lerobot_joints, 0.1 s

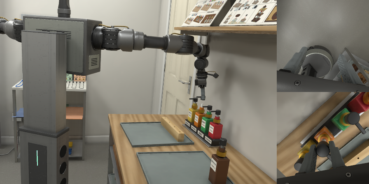R joints 90 68 -100 55 -79 -4 -13, 463 -725 234, 1 -17 -98, -100 -2 0, 27. L joints 103 69 -116 109 -75 0 -6, 427 484 234, 0 0 -100, 70 -72 0, 68. Torso joints 870. Base. Camera -1164 -762 598, 94 26 -22, 29 -96 7
{"right_j1.pos": 89.6, "right_j2.pos": 67.6, "right_j3.pos": -100.3, "right_j4.pos": 55.0, "right_j5.pos": -78.6, "right_j6.pos": -3.7, "right_j7.pos": -13.2, "right_grip.pos": 25, "left_j1.pos": 102.7, "left_j2.pos": 68.7, "left_j3.pos": -115.7, "left_j4.pos": 109.1, "left_j5.pos": -75.3, "left_j6.pos": -0.3, "left_j7.pos": -6.3, "left_grip.pos": 61, "t1.pos": 870.3, "forward.pos": 0.0, "left.pos": 0.0, "turn_left.pos": 0.0}

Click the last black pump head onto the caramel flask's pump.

{"right_j1.pos": 86.9, "right_j2.pos": 66.9, "right_j3.pos": -100.4, "right_j4.pos": 54.0, "right_j5.pos": -75.9, "right_j6.pos": -2.9, "right_j7.pos": -13.6, "right_grip.pos": 0, "left_j1.pos": 102.7, "left_j2.pos": 68.6, "left_j3.pos": -115.7, "left_j4.pos": 109.0, "left_j5.pos": -75.3, "left_j6.pos": -0.3, "left_j7.pos": -6.2, "left_grip.pos": 61, "t1.pos": 870.3, "forward.pos": 0.0, "left.pos": -0.1, "turn_left.pos": 0.0}
